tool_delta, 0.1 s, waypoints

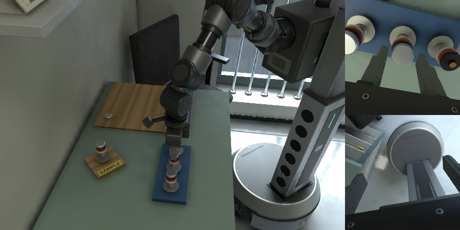R 419 541 1391, 0 100 0, 85 0 53, 110. L 23 722 689, 0 100 0, 12 0 99, 42. Base. Camera 1616, 2 64 77, 100 -2 0

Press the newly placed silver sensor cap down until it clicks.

R500501500 L500500494500500500500 B500500500
